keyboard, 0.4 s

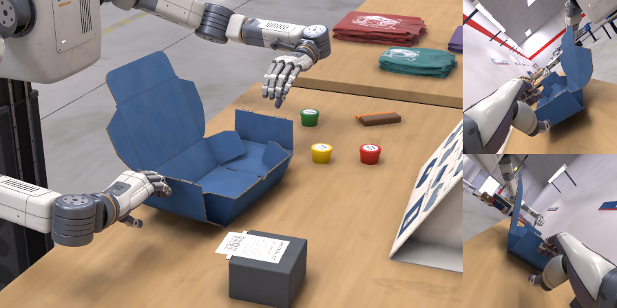R -167 686 1292, 35 74 58, 38 -67 63, 50, tips 15 14 124, 21 79 126, 4 79 125, -12 80 121, -28 82 109. L 100 621 1723, -31 79 -53, 40 61 68, 50, tips 15 -15 124, 21 -79 125, 4 -79 125, -13 -80 121, -27 -82 109. Base. Camera 1571, 0 41 91, 100 0 0

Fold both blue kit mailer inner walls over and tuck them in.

R> d3 f3 w5 L> a5 f54 s2 k2 j2 x1
